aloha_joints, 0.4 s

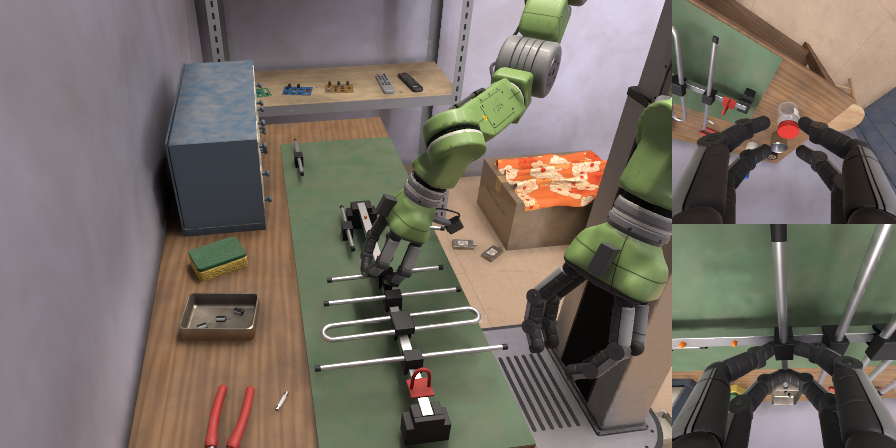R joints -48 21 4 70 134 93 111, 500 154 82, 42 1 -91, 0 100 1, 12, tips 18 -14 145, 18 15 144, -18 5 145, -18 -3 145. L joints 50 -28 44 104 149 118 32, 359 466 209, 38 20 -91, -48 88 0, 30, tips 19 23 147, 18 -23 146, -18 -22 146, -18 22 146. Torso joints 792. Base. Camera 660 844 683, -11 -80 -58, -99 14 -1
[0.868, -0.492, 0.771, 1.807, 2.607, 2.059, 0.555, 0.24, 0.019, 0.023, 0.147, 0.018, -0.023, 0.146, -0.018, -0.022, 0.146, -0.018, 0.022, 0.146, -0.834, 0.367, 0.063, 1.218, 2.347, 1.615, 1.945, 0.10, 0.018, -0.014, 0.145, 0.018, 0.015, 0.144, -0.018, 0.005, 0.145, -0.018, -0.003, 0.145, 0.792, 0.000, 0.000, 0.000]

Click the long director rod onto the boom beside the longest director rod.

[0.869, -0.496, 0.773, 1.811, 2.606, 2.061, 0.553, 0.24, 0.019, 0.023, 0.147, 0.018, -0.023, 0.146, -0.018, -0.023, 0.146, -0.018, 0.023, 0.146, -0.839, 0.350, 0.076, 1.244, 2.331, 1.641, 1.932, 0.00, 0.018, 0.024, 0.120, 0.018, -0.034, 0.106, -0.018, -0.042, 0.100, -0.018, 0.044, 0.099, 0.792, 0.000, 0.000, 0.000]
